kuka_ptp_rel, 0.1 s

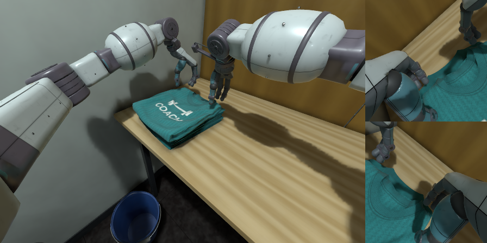R joints 136 5 -94 77 75 -82 79, 821 216 124, -18 5 -98, 98 -8 -18, 62, tips 21 17 153, 30 99 155, 6 100 154. L joints 117 52 -64 72 87 -80 -12, 885 411 127, -18 4 -98, -85 50 18, 61, tips 21 -17 153, 30 -99 154, 6 -99 154. Torso joints 280. Base. Head 31 38. Camera 252 44 441, 68 41 -61, 52 -86 0

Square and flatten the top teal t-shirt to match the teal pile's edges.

R: PTP_REL {A1 -0.16, A2 -0.20, A3 0.38, A4 -1.07, A5 0.69, A6 0.09, A7 -1.27}
R: GRIP(55.1)
R: SET_thumb({thumb_x 0.1, thumb_y 1.3, thumb_z 0.0})
R: SET_index({index_x 0.0, index_y -1.6, index_z 0.0})
R: SET_middle({middle_x 0.0, middle_y -1.4, middle_z 0.0})
L: PTP_REL {A1 0.75, A2 -0.64, A3 -0.85, A4 -0.82, A5 0.62, A6 -0.59, A7 -0.26}
L: GRIP(54.5)
L: SET_thumb({thumb_x 0.1, thumb_y -2.2, thumb_z 0.0})
L: SET_index({index_x 0.0, index_y 3.1, index_z 0.0})
L: SET_middle({middle_x 0.0, middle_y 0.9, middle_z 0.1})
